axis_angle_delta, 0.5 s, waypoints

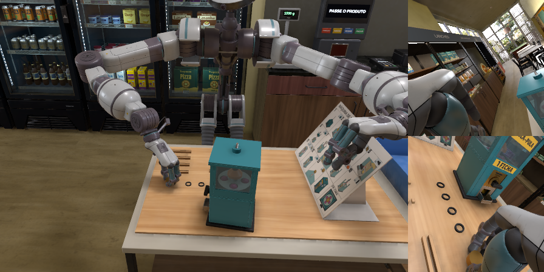R 682 -241 29, 0 0 -100, 77 64 0, 17, tips 22 37 153, 34 76 154, 8 73 154. L 973 235 332, 19 -52 -83, -28 78 -56, 2, tips 22 -42 154, 24 -75 155, 9 -54 93. Base. Camera 1608 -92 764, -87 -1 -50, -2 100 1

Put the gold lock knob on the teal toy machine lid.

right position: 1.6 2.5 17.6; rotation: 0.03 0.02 1.00 22.4; gripper: 0.2; thumb: 0.4 3.5 -1.5; index: -0.3 -1.9 -0.7; middle: 0.0 -1.7 -0.8
left position: 0.0 0.0 0.0; gripper: 0.3; thumb: 0.0 0.0 0.0; index: 0.0 0.0 0.0; middle: 0.0 0.0 0.0
base: 0.0 0.0 0.0
